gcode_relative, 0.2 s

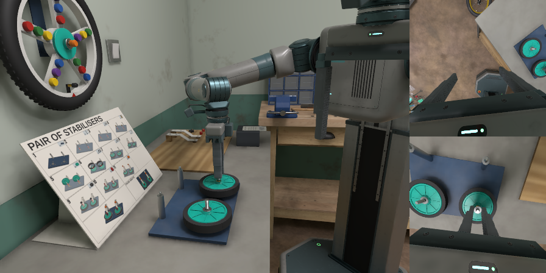R 548 -141 80, 0 0 -100, -70 -72 0, 23. L 563 301 304, 0 0 -100, 26 -97 0, 128. Base. Camera 978 519 442, -48 -83 -29, -86 51 -4

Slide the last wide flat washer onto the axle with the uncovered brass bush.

T1 G91 G1 X0.7 Y0.6 Z-5.0 A0.0 B0.0 C0.0 S18.1
